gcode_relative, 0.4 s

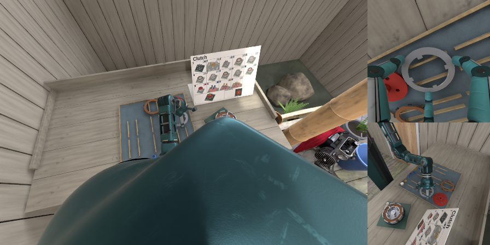R 347 -362 30, 0 0 -100, 6 100 0, 108, tips 0 -64 152, 54 31 152, -53 31 153. Base. Head -53 63. Camera 69 -51 776, 28 -36 -89, -79 -61 0

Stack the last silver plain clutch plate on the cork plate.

G91 G1 X-22.0 Y-13.7 Z44.5 A0.1 B-0.1 C-9.0 S93.4
